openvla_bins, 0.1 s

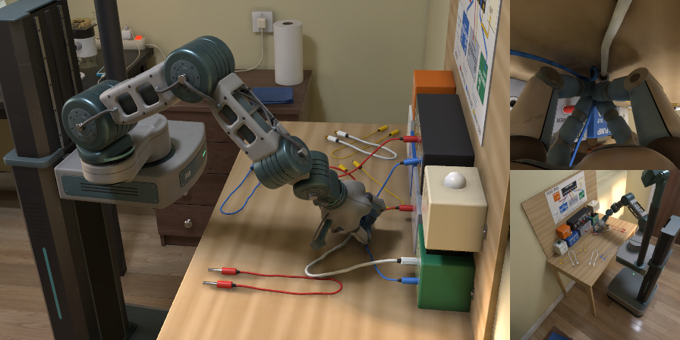R 231 111 1364, 50 39 77, -20 -82 54, 4, tips 0 -12 152, 7 0 148, 0 10 152, -9 0 151. Base. Camera 1551, -5 -88 -47

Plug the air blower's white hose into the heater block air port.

128 129 129 128 128 128 28 128 117 133 143 128 134 128 143 135 113 128 135 128 128 128
